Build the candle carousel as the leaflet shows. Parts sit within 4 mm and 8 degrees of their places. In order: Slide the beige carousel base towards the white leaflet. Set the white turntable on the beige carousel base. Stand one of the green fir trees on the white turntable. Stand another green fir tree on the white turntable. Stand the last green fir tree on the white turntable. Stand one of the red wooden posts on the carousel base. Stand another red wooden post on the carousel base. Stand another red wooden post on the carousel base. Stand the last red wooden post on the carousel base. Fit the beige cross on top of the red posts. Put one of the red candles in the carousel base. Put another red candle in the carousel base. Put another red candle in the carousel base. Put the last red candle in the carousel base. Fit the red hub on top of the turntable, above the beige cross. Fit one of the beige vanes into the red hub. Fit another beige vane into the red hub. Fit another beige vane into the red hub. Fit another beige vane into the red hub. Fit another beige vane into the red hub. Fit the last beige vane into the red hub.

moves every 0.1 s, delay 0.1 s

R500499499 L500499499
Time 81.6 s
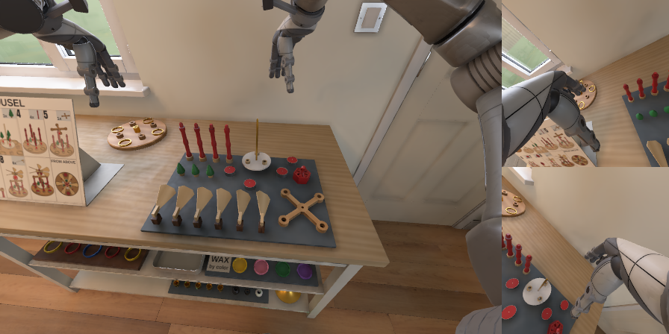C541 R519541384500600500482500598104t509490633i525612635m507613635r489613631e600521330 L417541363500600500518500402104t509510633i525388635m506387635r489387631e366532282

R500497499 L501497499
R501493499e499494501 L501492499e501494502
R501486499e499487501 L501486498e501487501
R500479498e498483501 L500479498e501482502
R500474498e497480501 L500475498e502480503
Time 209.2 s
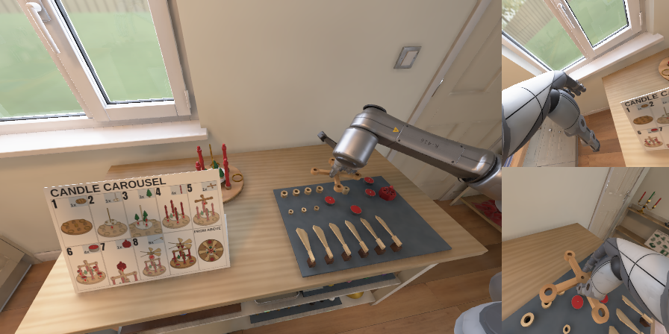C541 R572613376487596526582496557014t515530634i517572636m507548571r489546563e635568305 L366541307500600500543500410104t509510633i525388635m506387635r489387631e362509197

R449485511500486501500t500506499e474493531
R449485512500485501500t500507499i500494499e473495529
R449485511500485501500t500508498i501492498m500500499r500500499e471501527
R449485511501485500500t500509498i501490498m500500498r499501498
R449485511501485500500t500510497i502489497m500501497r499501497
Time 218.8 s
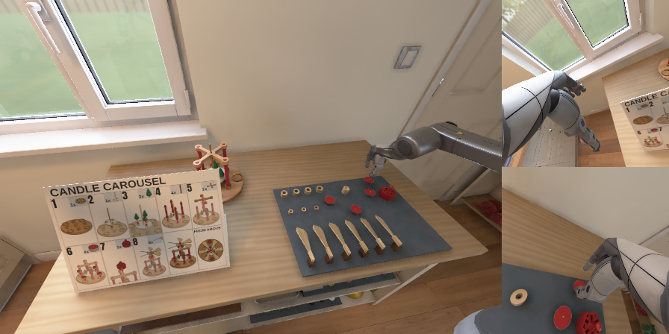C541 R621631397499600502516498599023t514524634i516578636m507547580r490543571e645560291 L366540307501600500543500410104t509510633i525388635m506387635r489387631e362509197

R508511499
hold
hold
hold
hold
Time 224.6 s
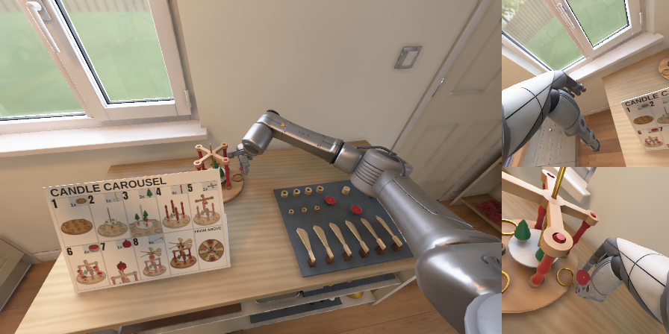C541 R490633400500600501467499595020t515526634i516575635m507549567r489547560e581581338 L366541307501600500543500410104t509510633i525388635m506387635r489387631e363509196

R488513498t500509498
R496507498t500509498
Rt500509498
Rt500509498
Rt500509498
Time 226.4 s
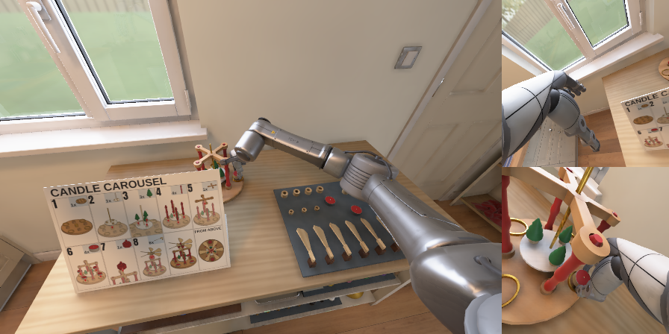C541 R486639400500600502466498594020t515526634i516575635m507549567r489547560e574585338 L366541307501600500543500410104t509510633i525388635m506387635r489387631e363509196

R501504499501500499500t500509498
R501504499t500509498
R501503499t500509498
R501502499t500509498
Rt500509498
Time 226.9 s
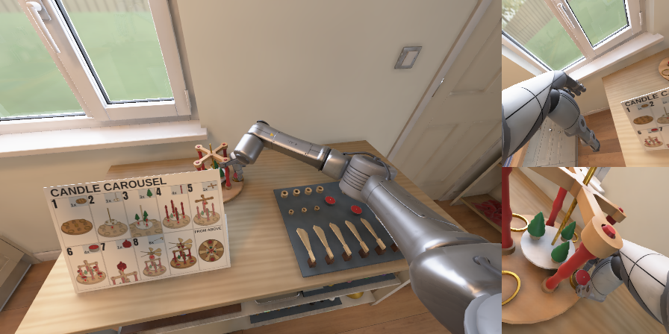C541 R486641400501600503466498594020t515526634i516575635m507549567r489547560e574585337 L366541307501600500543500410104t509510633i525388635m506387635r489387631e363509196

Rt500509498
Rt500509498
Rt500509499
Rt500507499i501494499
Rt500502500i500498500
Rt500500499i500501500
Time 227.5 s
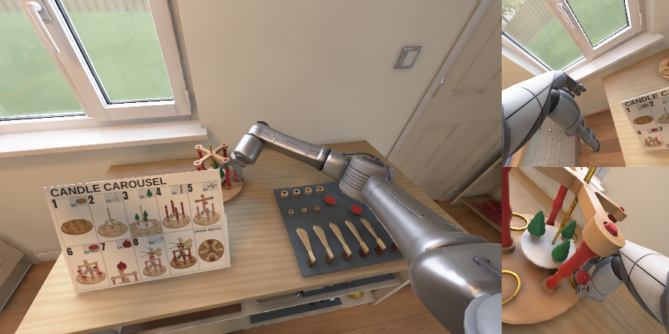C541 R486642400501600503466498594021t514526634i517575635m507549567r489547560e574585337 L366541307501600500543500410104t509510633i525388635m506387635r489387631e363509196

Rt500499500
Ri500501500
Rt500499500
Rt500497500i500503500
Rt499496500i500504500m500499504r500499503
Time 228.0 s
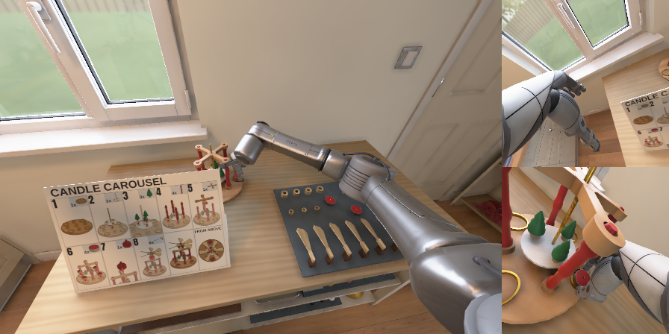C541 R486642400501600503466498594023t514524634i516577636m507549567r489547560e574585337 L366541307501600500543500410104t509510633i525388635m506387635r489387631e363509196

Ri500504500m500498507r500499506
Rm500498508
Rt500499500m500499507r500499505
Rm500500505r501498504
Rm500500503r501498504
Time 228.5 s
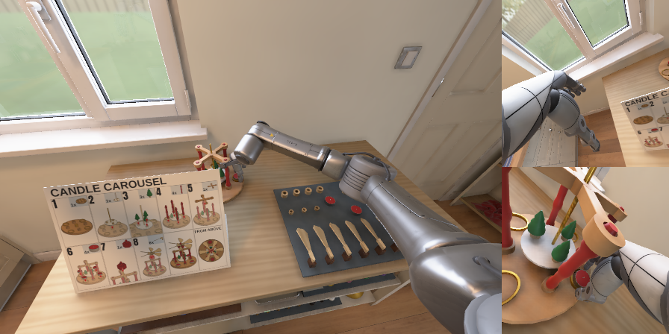C541 R486642400501600503466498594028t514520634i516582636m507547576r489545567e574585337 L366541307501600500543500410104t509510633i525388635m506387635r489387631e363509196

R501495499m500500502
R501490499
R501482499r500500501
R504475498
R512473497500501499500
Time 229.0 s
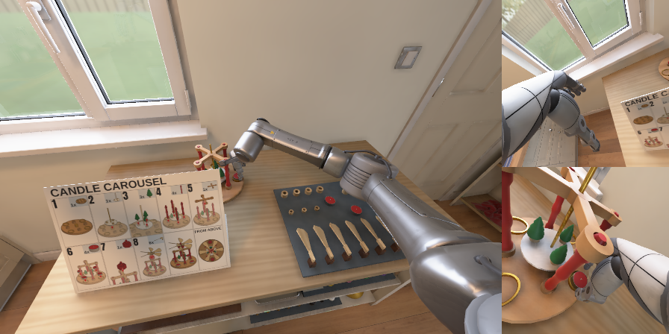C541 R486638399501600503466498594029t514520634i516582636m507547580r490543571e574583338 L366541307501600500543500410104t509510633i525388635m506387635r489387631e363509196

R523476495500502499500e518491499
R536482493500503499500e529495494
R547490491500504499500
R554496491500505498500
R556498491500506498500
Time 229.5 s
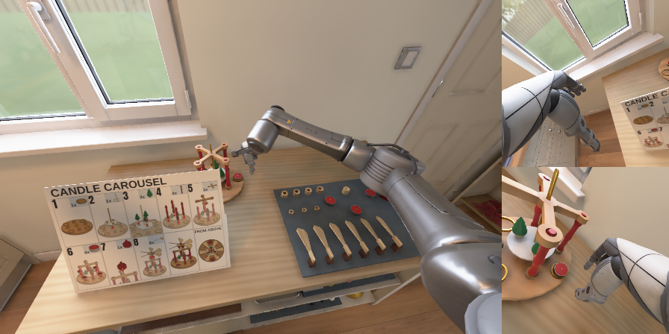C541 R501627397503600504470497595029t514520634i516582636m507547580r490543571e588578336 L367541307501600500543500410104t509510633i525388635m506387635r489387631e363509196

R556499491500506498500
R556499491500505498500e539495480
R556499491500505497500e538495478
R557500491500506497500
R556499491500506498500
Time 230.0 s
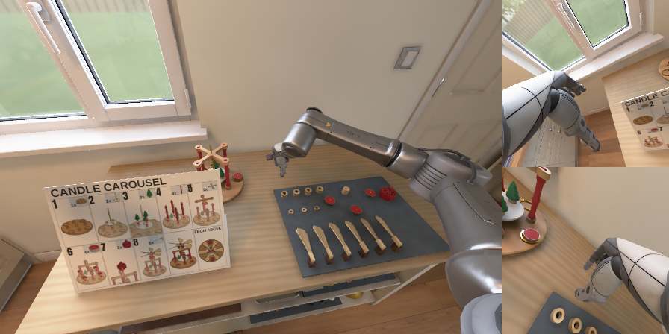C541 R531627393507600504480497598029t514520634i516582636m507547580r490543571e611575326 L366541307501600500543500410104t509510633i525388635m506387635r489387631e363509196

R556500491500506498500
R556500491500506497500
R555500491500506497500
R555501491500506498500
R555502491500506498500
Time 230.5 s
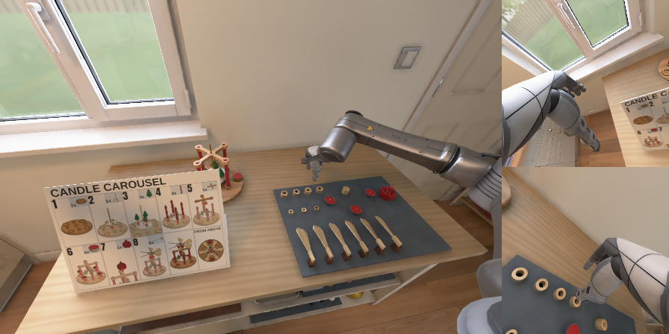C541 R561627389512599504491497600029t514520634i516582636m507547580r490543571e630567312 L366541307501600500543500410104t509510633i525388635m506387635r489387631e363509197

R555502491499507497500
R556502491499507497500
R555502491500507498500
R554502491500506498500
R554503491500506497500
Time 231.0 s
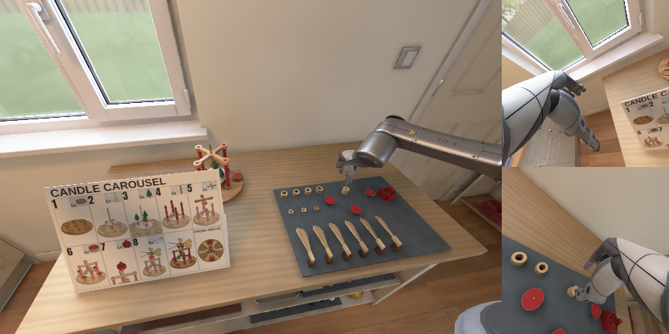C541 R592628385516599502504498600029t514520634i516582636m507547580r490543571e642558297 L366541307501600500543500410104t509510633i525388635m506387635r489387631e362509197

R552506491500507497500
R542512493500506498500
R532515495500504498500
R520514496
R509510497500501499500
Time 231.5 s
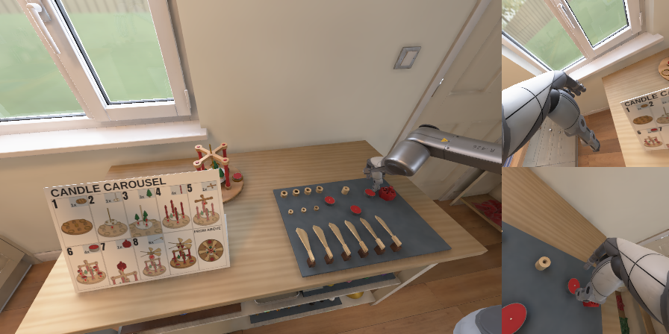C541 R617634382520598500514498599029t514520634i516582636m507547580r490543571e647552288 L366541307501600500543500410104t509510633i525388635m506387635r489387631e362509197

hold
hold
hold
hold
hold
R498499500
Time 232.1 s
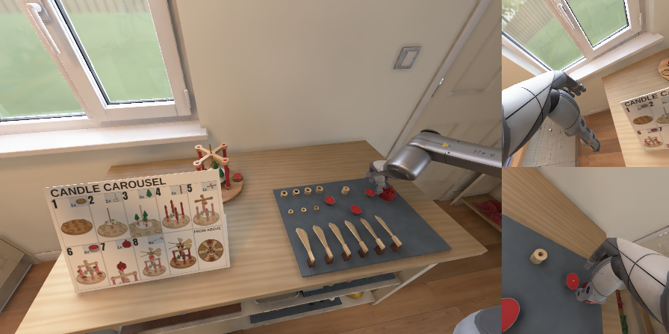C541 R619636381521598499515498599029t514520634i516582636m507547580r490543571e647553287 L366541307500600500543500410104t509510633i525388635m506387635r489387631e362509197

hold
R499499499
hold
hold
R500502499t500499500i500501500
R500505499
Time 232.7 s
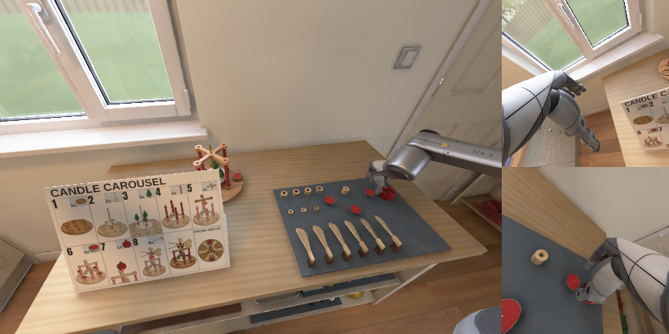C541 R619637381521598499515497599029t514520634i516582636m507547580r490543571e647553287 L366541307500600500543500410104t509510633i525388635m506387635r489387631e362509197

R500510498500501500500t500499500
R500513498
R500513498
R501511498
R500508498
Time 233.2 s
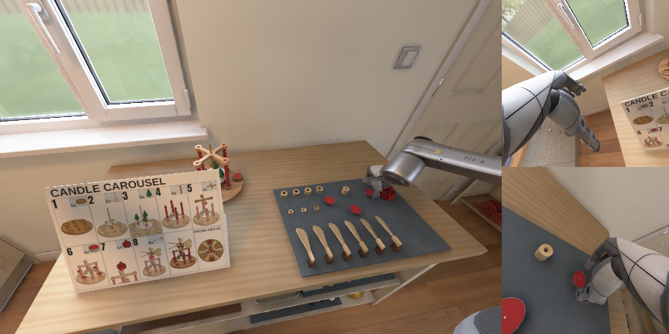C541 R619643381521598499515498599030t513519634i516583636m507547580r490543571e646557288 L366541307500600500543500410104t509510633i525388635m506387635r489387631e362509197

R500504499
hold
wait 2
Rt501504500i500496500
Rt501505500i500495500
Rt501505500i500495500
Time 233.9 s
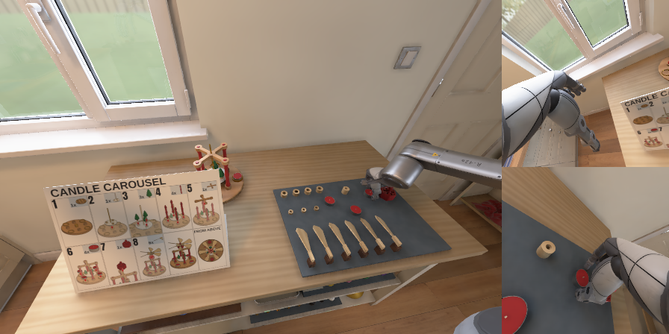C541 R619645381521598499515498599029t513520634i516582636m507547580r490543571e646558288 L366541307500600500543500410104t509510633i525388635m506387635r489387631e362509197

Rt501504500i500495500
Rt501504500i500495500
Ri500494500
Ri500497499
Rt500506498i500493498m500500498r500500498
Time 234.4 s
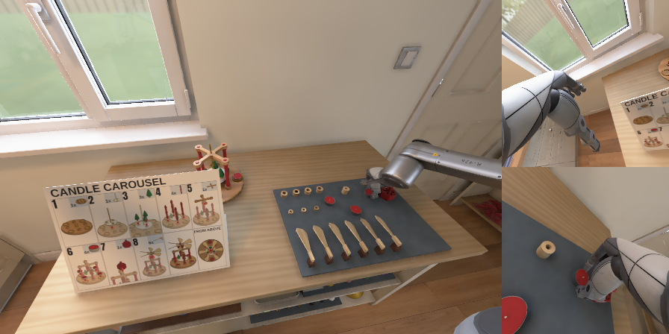C541 R619645381521598499515498599020t514525634i516575636m507547580r490543571e646558288 L366541307500600500543500410104t509510633i525388635m506387635r489387631e362509197

Rt501508498i501492498m500500496r500500497
Rt501509498i501491498r500500497
R499497499t500509499m500500497r500500497
R499493499t500509499m500500497r500500497
R498486500t500509499m500500497r500500497
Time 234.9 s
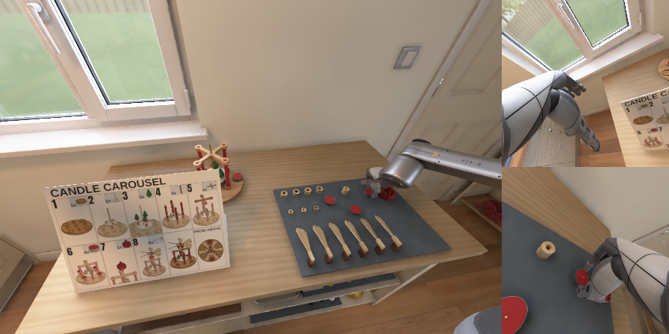C541 R619644381521598499515498599019t514525634i516574635m507547575r490543567e646558288 L366541307500600500543500410104t509510633i525388635m506387635r489387631e362509197

R496478501500501500500t500509498m500500497r500500497
R489471503500502500500t500509498m500500497r500501497
R480467508500503500500t500509498m500500497r500501497
R470466511500504500500t500508498m500500497
R463467513500505500500t500508498m500501498r500501498
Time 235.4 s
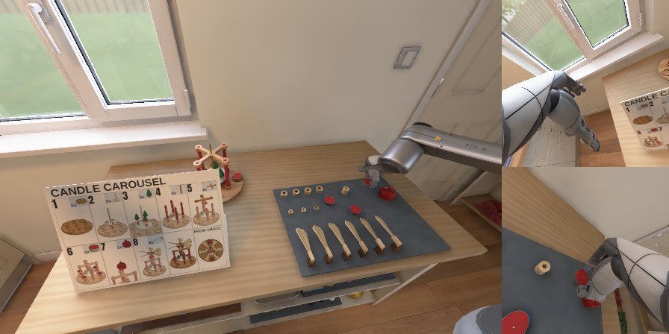C541 R612630383521598499519497598019t514526634i516574635m507547570r490544562e645554290 L366541307500600500543500410104t509510633i525388635m506387635r489387631e362509197

R458469515500506500500t500509498m500501498
R456471515500506500500t500509499m500501499r499501499
R456472515500505500500t500509499m500501499r499502499
R457472516500505500500t500509498
R457472516500506500500t500509498
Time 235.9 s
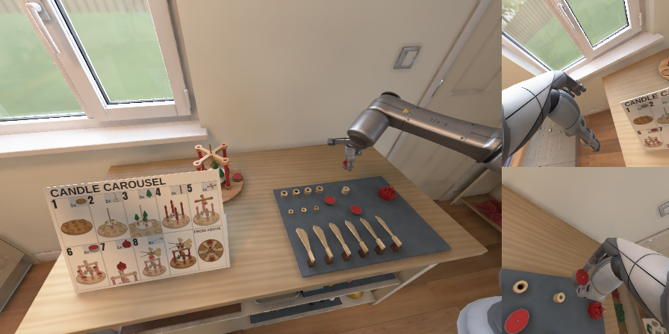C541 R589614391520598497529497596020t514526634i516574635m507548568r489547560e636557306 L366541307500600500543500410104t509510633i525388635m506387635r489387631e362509197

R457472517500506499500t500509498e464504539
R457471518500506499500t500508498e461503538
R457471517500506500500t500508498
R457472516500506500500t499509498
R457472516500506500500t499509499e457479531
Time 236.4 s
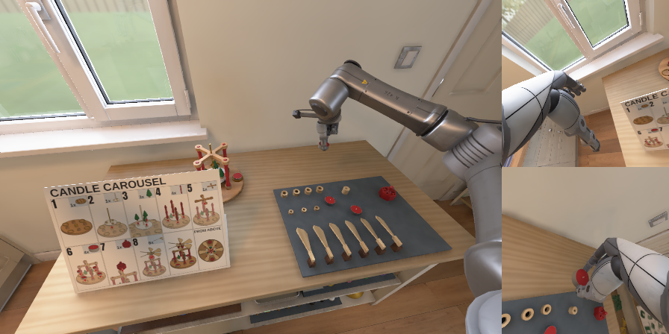C541 R565599401520598494540498592020t514526634i516574635m507549568r489547560e617558325 L366541307500600500543500410104t509510633i525388635m506387635r489387631e363509197

R459473515500505500500t499509499e457468527
R462474514501505500500t499509498e458468522
R470479510501504500500t499509498e465476516 Le497501504
R480486506500503500500t499509498e475486510
R490492503t499509498
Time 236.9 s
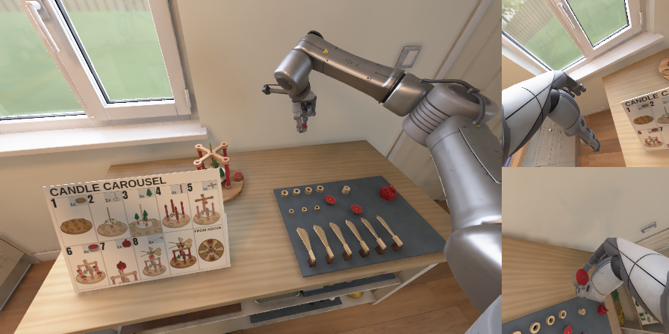C541 R545586408520598492549498587020t514526634i516574635m507549568r489547560e596544337 L366541307501600500543500410104t509510633i525388635m506387635r489387631e363510197

R498498501501500500500t499509498
Rt499509498
Rt499509498
Rt499509498
Rt499509498
Rt499509498
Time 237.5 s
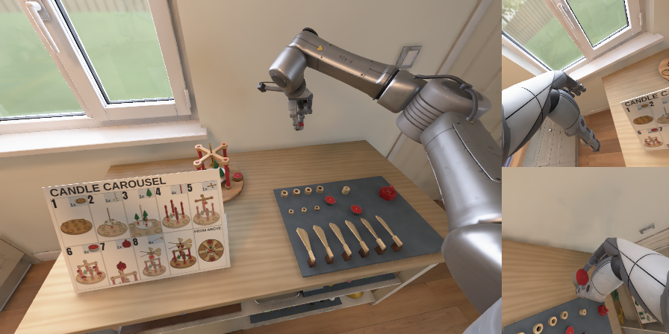C541 R543585409520598492549497587020t514526634i516574635m507549568r489547560e592542339 L366540307501600500543500410104t509510633i525388635m506387635r489387631e363510197

R503500499t499509498
Rt499509498
Rt499509498
Rt499509498
Rt499509498
Rt499509498
Rt499509498 B499499507
Rt499509498 B498497519
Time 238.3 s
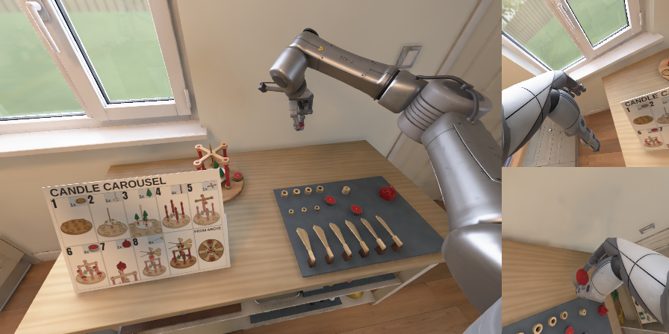C541 R544585409520598492549497587020t514526634i516574635m507549568r489547560e592542338 L366540307501600500543500410104t509510633i525388635m506387635r489387631e363510197

Rt499509498 B496495532
Rt498509498 B495494543
Rt498509498 B494492554
Rt498509498 B493491563
Rt498509498 B492490569
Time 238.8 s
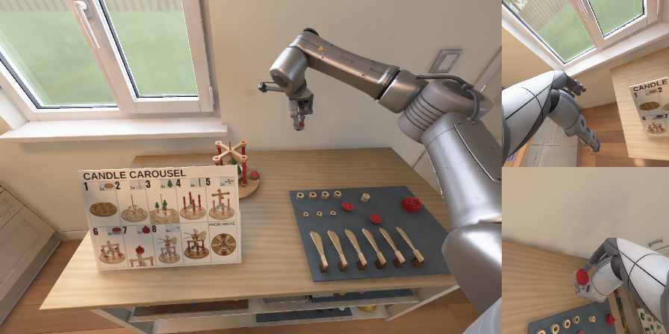C541 R544585408520598492549497587020t514526634i516574635m507549568r489547560e592542338 L366540307501600500543500410104t509510633i525388635m506387635r489387631e363510196

Rt498509498 B492489572
Rt498509498 B492489574
Rt498509498 B492489574
Rt498509498 B492490570
Rt498509498 B492491564
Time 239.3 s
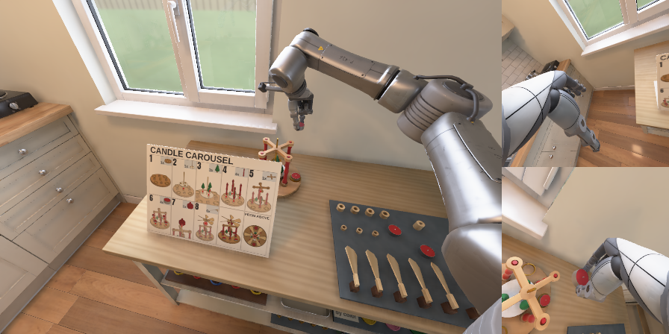C541 R544585409520598492549497587020t514526634i516574635m507549568r489547560e592542339 L366540307501600500543500410104t509510633i525388635m506387635r489387631e363510197

Rt498509498 B493492556
Rt498509498 B495493546
Rt498509498 B496495535
Rt498509498 B498497522
Rt498509498 B499499509
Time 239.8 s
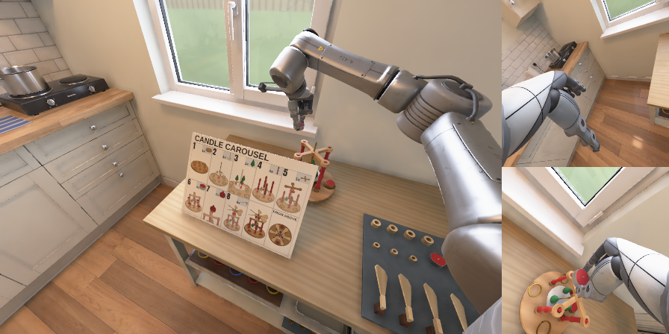C541 R544585409520598492549497587020t514526634i516574635m507549568r489547560e592542339 L366540307501600500543500410104t509510633i525388635m506387635r489387631e363510197

R501499499500500501500t498509498
Rt498509498
Rt498509498
Rt498509498
Rt498509498
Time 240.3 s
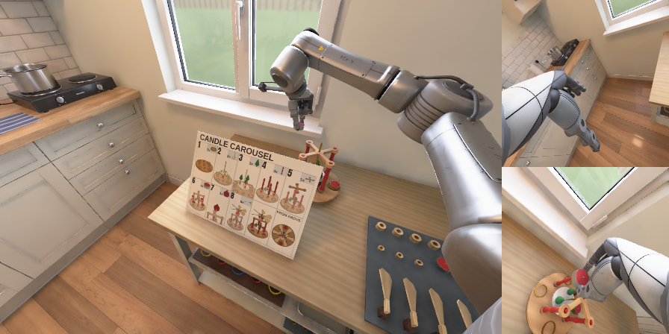C541 R544585408519598492549498587020t514526634i516574635m507549568r489547560e592542338 L366540307501600500543500410104t509510633i525388635m506387635r489387631e362510197

Rt498509498
Rt498509498
Rt498509498
Rt498509498
R501500499t498509498
R501505499t497509498
R500512500t497509498
R499523500t497509498
R498533501499500500500t497509498
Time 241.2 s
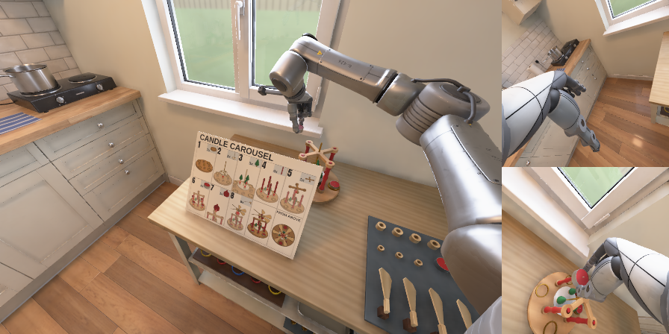C541 R543589409519598492549498587020t514526634i516574635m507549568r489547560e592543339 L366540307501600500543500410104t509510633i525388635m506387635r489387631e363510197

R498541501t497509498
R498544501t497509498
R499545500500500500500t497509498
R500543499t497509498
R501541498t497509498e495527500
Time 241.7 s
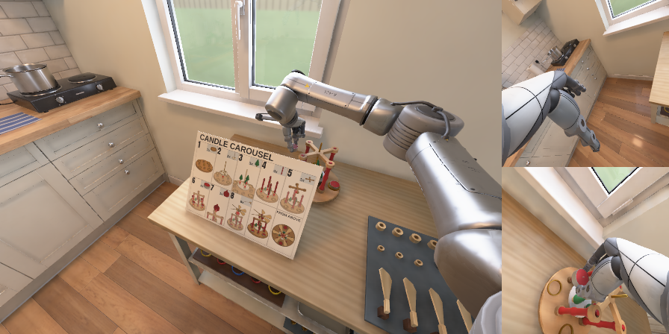C541 R542612410520598490549499587020t514526634i516574635m507549568r489547560e590554339 L366540307501600500543500410104t509510633i525388635m506387635r489387631e363510197

R502540498t497509498
R504536498t497509498
R504530498t497509498
R504524498t497509498
R504520498t497509498
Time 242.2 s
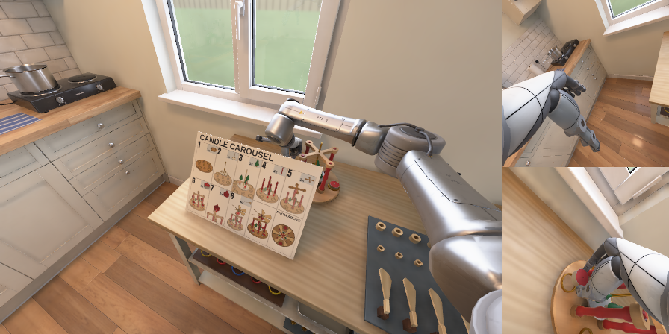C541 R543631409520598490549499587020t514526634i516574635m507549568r489547560e589566339 L366541307501600500543500410104t509510633i525388635m506387635r489387631e363510196

R503514498t497509498
R502509498t497509498
Rt497509498
Rt497509498
Rt497509498
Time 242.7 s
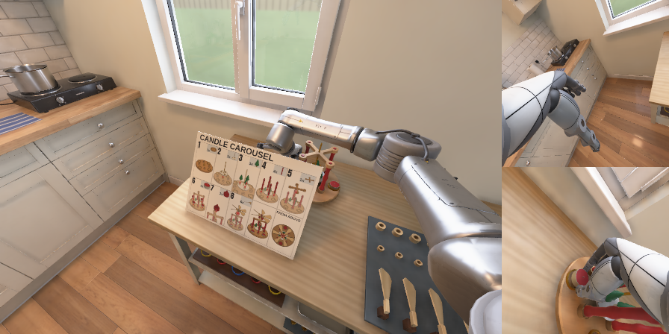C541 R544639409520598491549499587020t514526634i516574635m507549568r489547560e589569338 L366541307501600500543500410104t509510633i525388635m506387635r489387631e363510196

Rt497509498
Rt497509498
Rt497509498
R501500499t497509498
Rt497509498
R501502499t497509498
R501504499t497509498
R501505499t497509498
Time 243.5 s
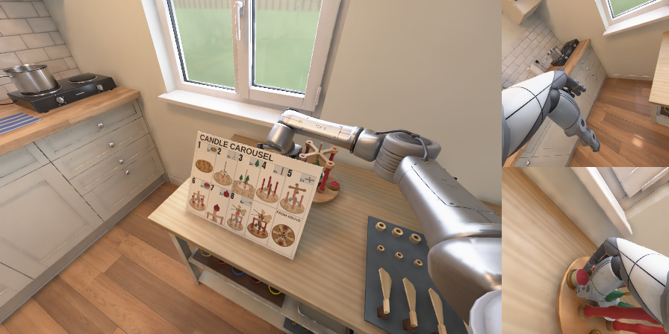C541 R544639409519598491549499587020t514526634i516574635m507549568r489547560e589569338 L366541307501600500543500410104t509510633i525388635m506387635r489387631e363510197

R501505500t497509498
R501504500499500500500t497509498
R501502499t497509498
R501501499t497509498
Rt497509498
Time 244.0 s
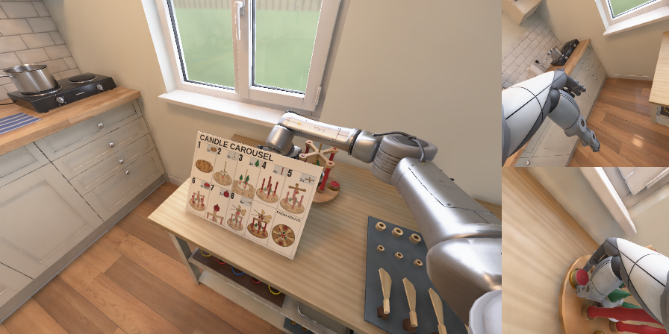C541 R544642409520598490549499587020t514526634i516574635m507549568r489547560e588571338 L366541307501600500543500410104t509510633i525388635m506387635r489387631e363510196

R501499499t497509498
Rt497509498
Rt497509498
Rt498504499i501496499
Rt500499500i500499500
Ri500501500
hold
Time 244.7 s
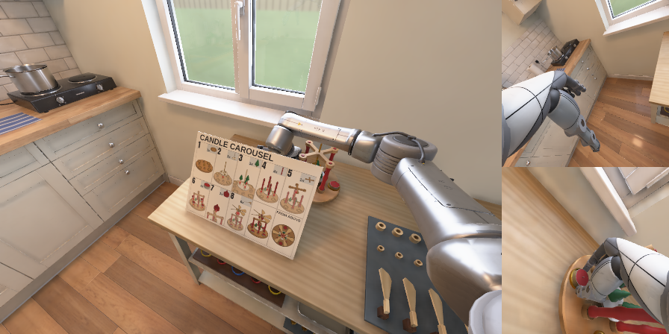C541 R544642409520598490549499587022t514524634i516575635m507549568r489547560e588571338 L366541307501600500543500410104t509510633i525388635m506387635r489387631e363510197

Rt500499500i500501500
Ri500501500
Rt499495500i500505500m500500501
Rt499496500i500505500m500499506r500498505
Ri500504500m500498508r501497507
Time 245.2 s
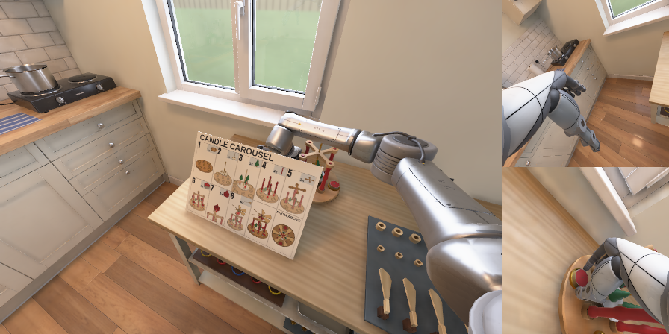C541 R544642409520598490549499587027t514521634i516579635m507549568r489547560e588571338 L366541307501600500543500410104t509510633i525388635m506387635r489387631e363510197

Rm500498508r501497507
R501497499m500500506r500499506
R501494499
R501486499m500501502r500500503
R500478498
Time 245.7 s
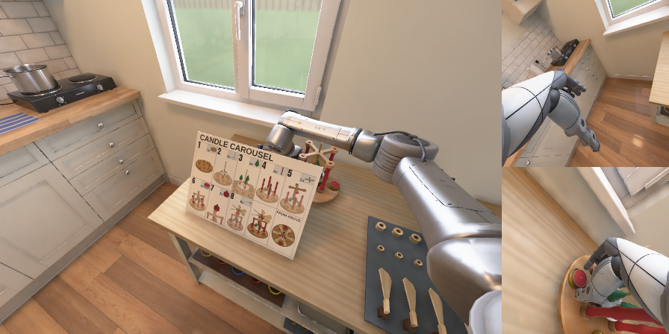C541 R544640409520597490549499587029t513519634i516582635m507547579r489544570e589570338 L366541307501600500543500410104t509510633i525388635m506387635r489387631e363510196

R499469496m500500501
R497461493501499501500
R495455490e507481500
R493452486500498502500e508481499
R492450483500497502500
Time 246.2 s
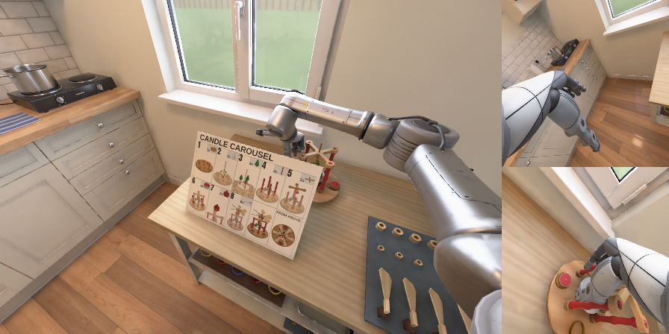C541 R542620405518598492548499588029t513519634i516582635m507547580r489544571e592561338 L366540307501600500543500410104t509510633i525388635m506387635r489387631e363510197

R493449482500497502500
R497450481501497502500
R506453479501497502500
R517458477500497503500
R527462476500497503500
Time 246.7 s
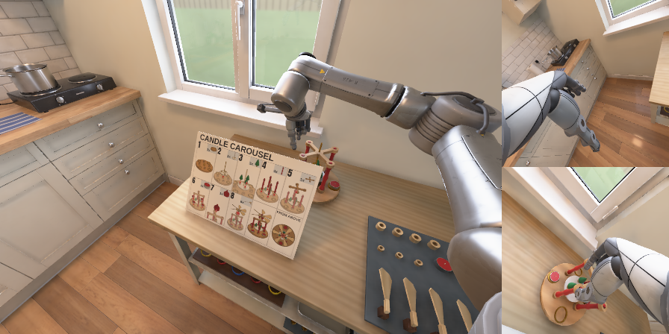C541 R541594395515599495543498590029t513519634i516582635m507547580r489544571e600548336 L366541307501600500543500410104t509510633i525388635m506387635r489387631e363510197

R535466475500496503500
R540468475500496503500e542487469
R542470476500496504500
R544472477501496504500
R545474479501495504500
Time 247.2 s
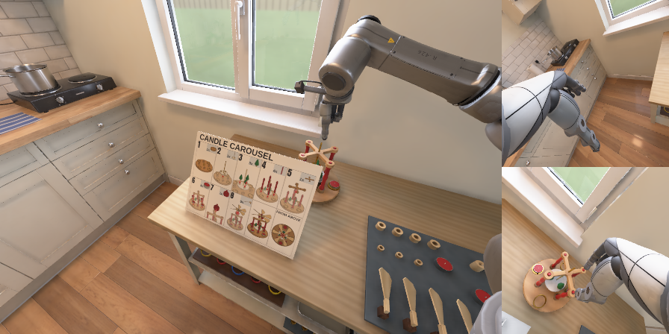C541 R560576383508600498536499593029t513519634i516582635m507547580r489544571e621538321 L366540307501600500543500410104t509510633i525388635m506387635r489387631e362510197

R546474481500495504500
R545474484500495504500
R541474487501496504500
R533479492501497503500
R522485496500498502500
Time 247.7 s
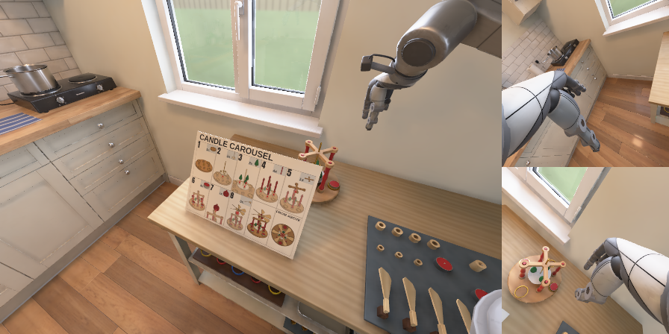C541 R583562375501600500528499596029t513519634i516582635m507547580r489544571e639530296 L366540307501600500543500410104t509510633i525388635m506387635r489387631e362510197

R512492498500499501500
hold
R501499499
hold
hold
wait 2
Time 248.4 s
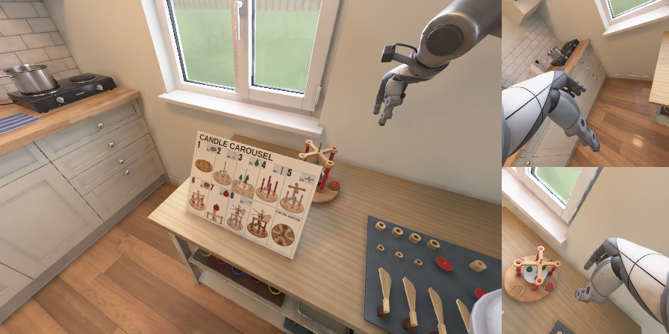C541 R588560375500600500526500596029t513519634i516582635m507547580r489544571e642528290 L366540307501600500543500410104t509510633i525388635m506387635r489387631e362510197

R499499499
hold
R499499499
hold
hold
hold
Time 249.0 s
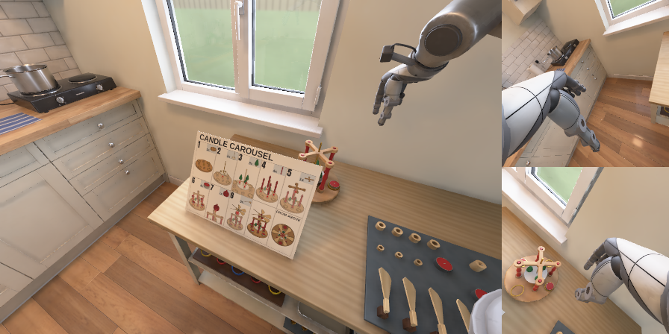C541 R587560375500600500526500596029t513519634i516582635m507547580r489544571e642528290 L366540307501600500543500410104t509510633i525388635m506387635r489387631e362510197

R498500498500499501500
R493502498500499504500
R486505497499500509500
R479508496498500513500
R471509495498500518500e501501499
R465508493497502523500e501500498
